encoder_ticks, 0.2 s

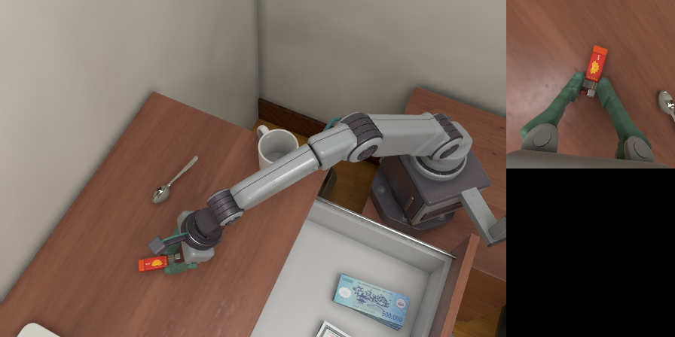R joints -9 47 55 -10 46 19, 640 70 878, 55 -4 -84, -8 -100 0, 23. Camera 556 379 1768, -12 -44 -89, -95 32 -3
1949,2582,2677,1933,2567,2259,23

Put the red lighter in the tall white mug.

1949,2579,2678,1934,2570,2258,0
